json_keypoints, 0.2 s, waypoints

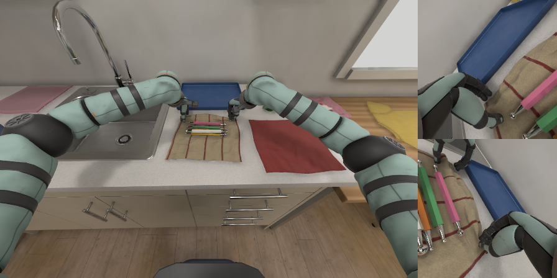R 648 -100 927, 0 0 -100, 92 38 0, 0, tips 13 39 103, 18 46 105, 3 43 104. L 669 101 924, 0 0 -100, -100 6 0, 36, tips 13 -15 105, 17 -64 105, 3 -64 105. Base. Head 0 35. Camera 192 0 1294, 68 0 -73, 0 -100 0
{"right": {"points": [647.6, -100.4, 1046.7, 638.3, -103.9, 926.7, 656.8, -96.3, 926.7], "thumb": [13.2, 38.6, 102.6], "index": [18.2, 46.1, 104.6], "middle": [3.4, 43.3, 104.0]}, "left": {"points": [669.1, 101.1, 1044.1, 640.7, 102.5, 924.2, 696.7, 99.3, 924.0], "thumb": [12.6, -15.0, 104.6], "index": [17.4, -63.6, 105.1], "middle": [3.2, -63.7, 105.2]}, "base": [0.0, 0.0, 0.000], "head": [0.000, 0.611]}

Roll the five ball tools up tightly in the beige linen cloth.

{"right": {"points": [647.5, -100.2, 1046.7, 638.3, -103.7, 926.7, 656.7, -96.1, 926.7], "thumb": [16.9, 63.3, 88.5], "index": [16.8, 27.6, 95.5], "middle": [4.2, 36.1, 100.0]}, "left": {"points": [669.3, 101.0, 1041.8, 640.9, 102.3, 921.9, 697.0, 99.1, 921.7], "thumb": [12.8, -14.8, 104.4], "index": [17.4, -63.1, 105.2], "middle": [3.2, -63.9, 105.3]}, "base": [-0.1, -0.1, 0.000]}
